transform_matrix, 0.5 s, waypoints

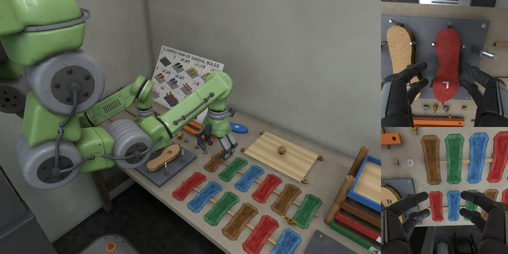R 468 -264 125, 1 0 -100, -1 -100 0, 57, tips 18 -36 138, 18 37 137, -18 37 137, -18 -37 137. L 395 12 51, 0 0 -100, -2 100 0, 66, tips 19 41 147, 18 -41 147, -18 -41 147, -18 41 147. Base. Camera -74 -647 709, 59 55 -59, 67 -74 -1
right matrix: 1.000 -0.010 0.005 0.468 -0.010 -1.000 -0.001 -0.264 0.005 0.001 -1.000 0.125; gripper: 0.057; thumb: 0.018 -0.036 0.138; index: 0.018 0.037 0.137; middle: -0.018 0.037 0.137; ring: -0.018 -0.037 0.137
left matrix: -1.000 -0.021 0.002 0.395 -0.021 1.000 0.001 0.012 -0.002 0.001 -1.000 0.051; gripper: 0.066; thumb: 0.019 0.041 0.147; index: 0.018 -0.041 0.147; middle: -0.018 -0.041 0.147; ring: -0.018 0.041 0.147
base: 0.000 0.000 0.000

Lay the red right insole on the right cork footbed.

right matrix: 1.000 -0.010 0.005 0.468 -0.010 -1.000 -0.002 -0.264 0.005 0.002 -1.000 0.125
left matrix: -1.000 -0.021 0.001 0.391 -0.021 1.000 0.001 0.017 -0.001 0.001 -1.000 0.075; thumb: 0.019 0.040 0.147; index: 0.018 -0.040 0.147; middle: -0.018 -0.040 0.147; ring: -0.018 0.040 0.147
